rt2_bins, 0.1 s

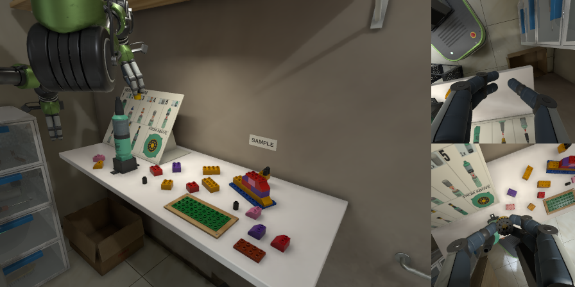R 421 -84 297, 17 -22 -96, -62 -78 7, 17, tips 0 -17 144, 12 18 146, -12 17 146. L 399 276 102, 0 0 -100, 63 77 0, 15, tips 0 17 146, 12 -16 147, -12 -16 147. Base. Camera -256 -548 380, 91 24 -32, 27 -96 3

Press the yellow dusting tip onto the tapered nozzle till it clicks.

0 126 139 129 128 128 131 249 128 128 128 128 128 128 128 128 128 128 128 128 128 128 128 223 128 128 128 128 128 128 128 128 128 128 128 128
